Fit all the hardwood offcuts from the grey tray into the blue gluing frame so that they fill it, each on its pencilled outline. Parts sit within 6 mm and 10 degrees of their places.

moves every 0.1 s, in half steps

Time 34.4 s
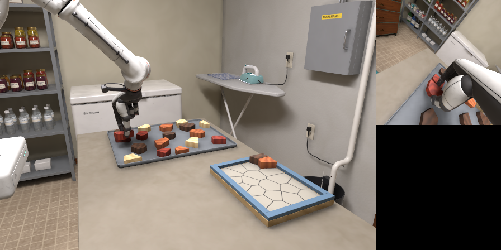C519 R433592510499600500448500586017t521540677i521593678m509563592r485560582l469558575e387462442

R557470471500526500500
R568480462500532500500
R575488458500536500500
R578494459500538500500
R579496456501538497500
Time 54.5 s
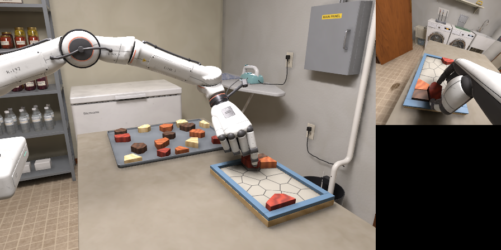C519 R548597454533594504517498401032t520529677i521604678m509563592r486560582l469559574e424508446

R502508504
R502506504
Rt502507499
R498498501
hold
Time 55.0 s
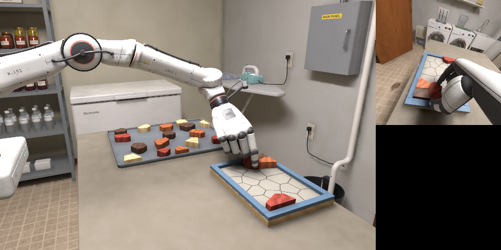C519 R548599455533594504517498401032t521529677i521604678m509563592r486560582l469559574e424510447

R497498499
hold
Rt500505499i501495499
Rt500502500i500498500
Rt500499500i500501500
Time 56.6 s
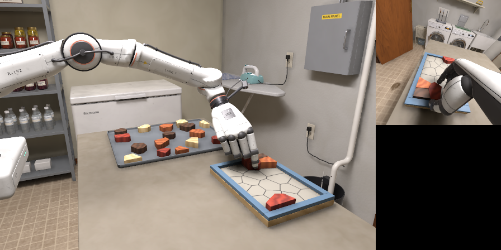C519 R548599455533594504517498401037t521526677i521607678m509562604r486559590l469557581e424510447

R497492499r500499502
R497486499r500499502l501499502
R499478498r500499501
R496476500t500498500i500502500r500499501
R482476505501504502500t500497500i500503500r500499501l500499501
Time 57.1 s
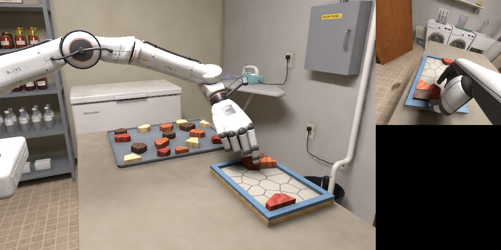C519 R548595455533594504517498401037t521526677i521607678m509562605r486558593l470556584e424508446

R464480513500508504500i500503500r500499501
R444484522499514507500
R426488532499520510500l501500500
R414492538498524513500
R404496542500526516500
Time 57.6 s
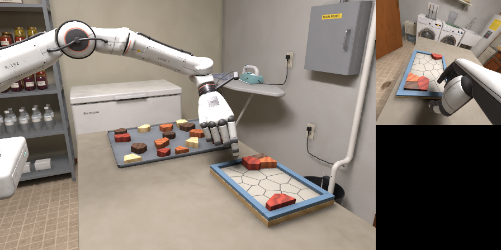C519 R532591461527596499502499400041t521523677i521610678m509562605r486557594l470555585e419502451

R401498543502528515500
R401498543502528517500
R402500545502528517500
R403500547503528519500
R404500546503528519500
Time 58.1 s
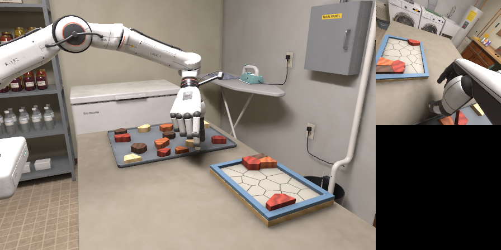C519 R505591474514599496477500403041t521523677i521610678m509562605r486557594l470555585e414499457

R403500547505530518500
R404500549505530518500
R404500550507530517500
R404502550507530517500
R406500549510530518500
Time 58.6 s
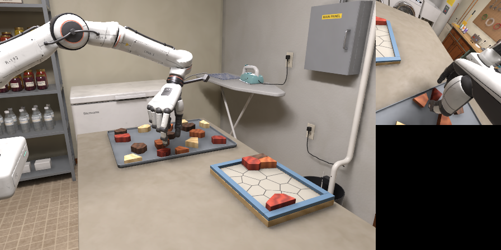C519 R479591487501600499451499413041t521523677i521610678m509562605r486557594l470555585e410497461

R405500552511530517500
R408498553510530515500
R409500555510530515500
R409500555513532516500
R410502556515532515500
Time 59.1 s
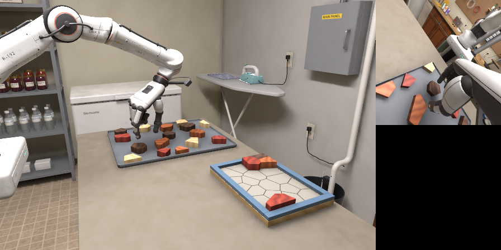C519 R454591503490599509429499430041t521523677i521610678m509562605r486557594l470555585e405491463

R409504559517532514500
R412510560516532512500
R416514558516530512500
R426514552515526510500
R439514543516524507500
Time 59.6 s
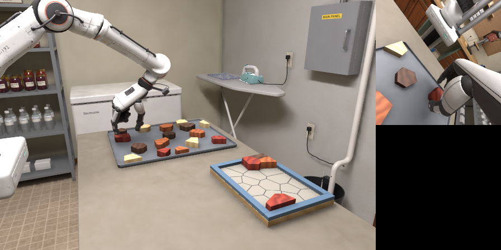C519 R431595520486596524412499452041t521523677i521610678m509562605r486557594l470555585e399484463

R456512531512518505500
R472508520509512504500
R489502509
R496500500
hold
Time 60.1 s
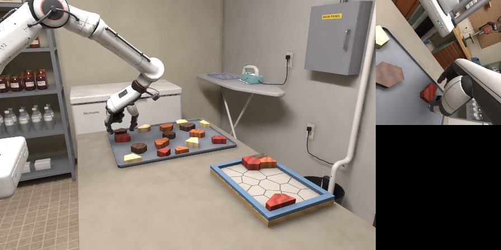C519 R425597526487594531408500461041t521523677i521610678m509562605r486557594l470555585e397482463

hold
hold
hold
R500498496
hold
hold
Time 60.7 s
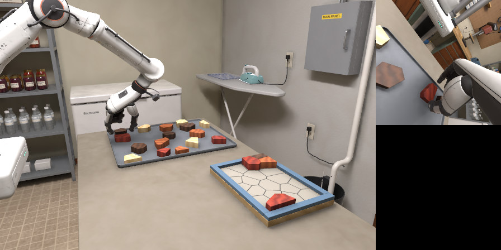C519 R425597526486594531408499461041t521523677i521610678m509562605r486557594l470555585e397482463

hold
R499502498
R501508497
R501514497
R499516498
R499514498
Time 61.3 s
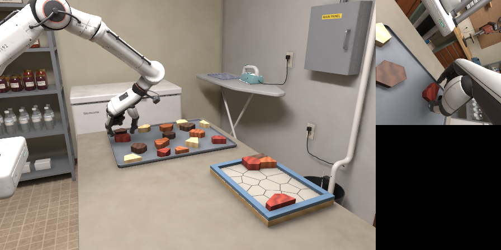C519 R425600526486594531408499461041t521523677i521610678m509562605r486557594l470555585e398483463

R498510496
hold
R501500497
R502498499
R502498499
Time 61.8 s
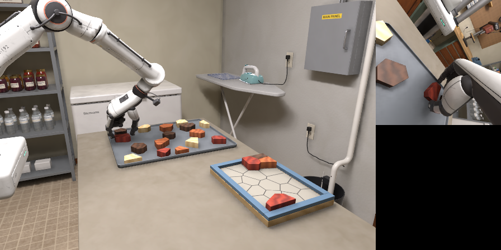C519 R425602526486594531408499461041t521523677i521610678m509562605r486557594l470555585e398484464

R502498499
R504498500
hold
R502498499
hold
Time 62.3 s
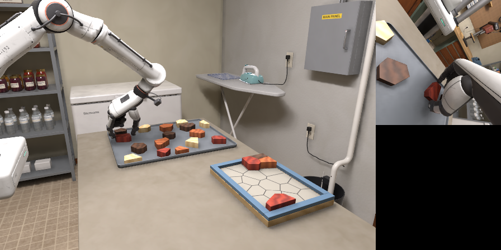C519 R426602526486594531408499461041t521523677i521610678m509562605r486557594l470555585e399485464

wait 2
R496500497
R494502497
R495504496
R498504496
hold
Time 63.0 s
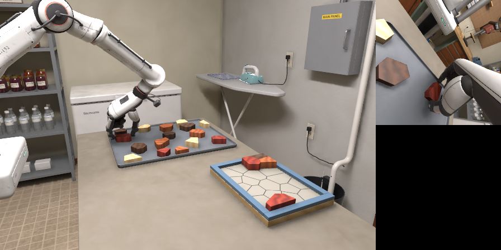C519 R426603526486594531408500461041t521523677i521610678m509562605r486557594l470555585e399485464

hold
Rt500504500i500497500
Rt500506500i500494500
R499500498t500506500i500494500
Rt500502499i500498499
Rt501506499i501494499m500500497r500500497l500501498
Ri501493499m500499495r500500496l501500496
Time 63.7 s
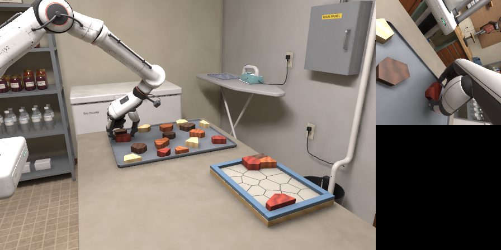C519 R426603526486594531408499461037t521526677i521607678m509562604r486557592l470556583e399485464

Rr500500496l501501496
Rm500500495r500500496l501501496
Rm500500495r500500496l501501496
Rm500500496r500501496l500501497
Rm500500496r500501496l500501497
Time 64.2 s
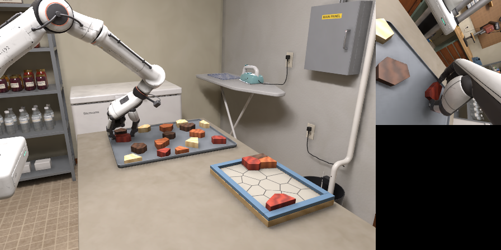C519 R425603526486594531408500461037t521526677i521607678m509561596r486558586l470557577e399485464

hold
Rm500501497r499501497l500501498
R499496498
R498488496
R498478496t500507499m500501499r500502499
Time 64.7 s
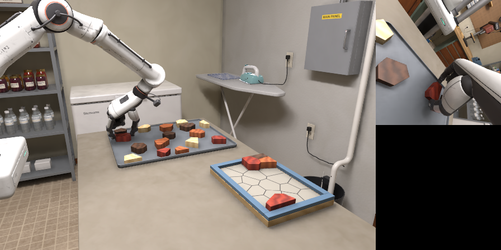C519 R425602526486594531408500461037t521526677i521607678m509562592r486559582l469558575e399485464

R501468497
R501464497500498500500
R507458492500492500500
R516458484500486500500
R528464476500480500500
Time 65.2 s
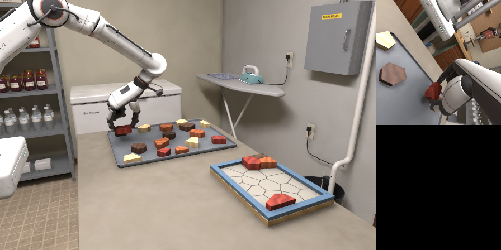C519 R428592524484594531411500454037t521527676i521607678m509563592r486560582l469558575e397481462

R536474471500472500500
R545484466498466501500
R549492461497462499500
R551498460497460499500
R551500460497460499500
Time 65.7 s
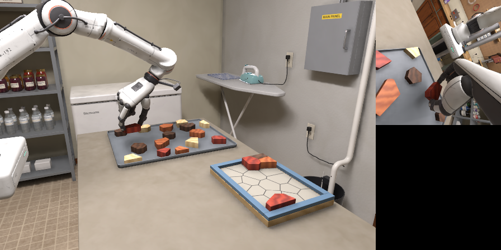C519 R440588514475594524431500427037t521527676i521607678m509563592r486560582l469558575e402487463

R554502461497460499500
R552500462499460498500
R552500462499460498500
R554500461499460498500
R557502462499460498500
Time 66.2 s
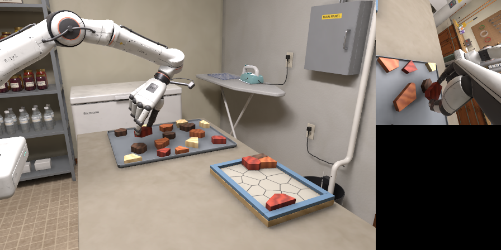C519 R453588505468594515459500409037t521527676i521607678m509563592r486560582l469558575e406495465

R555500463499462498500
R555500463498460496500
R555500463498460496500
R556500465499460498500
R556500465499460498500
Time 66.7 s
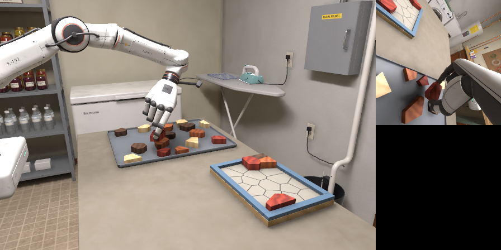C519 R470589494465593501499501400037t521527676i521607678m509563592r486560582l469558575e409499465

R556498465498460496500
R558498464498460496500
R558498464501460497500
R559498465501460497500
R559498465500460496500
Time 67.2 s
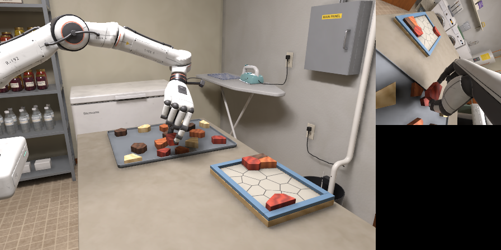C519 R486589484466593488535501406037t521527676i521607678m509563592r486560582l469558575e410498462

R559500465500462496500
R560498464501460497500
R560496464501460497500
R560498467500460496500
R560498467500460496500
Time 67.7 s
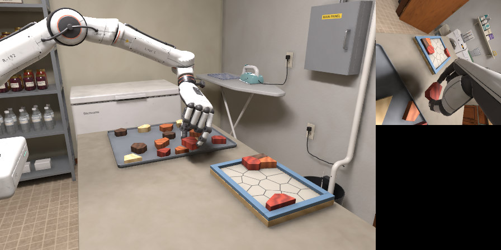C519 R502589474473593477567501426037t521527676i521607678m509563592r486560582l469558575e411494458

R560498467501460497500
R560498467503460496500
R561498466503460496500
R560496467503462496500
R563498465501460497500
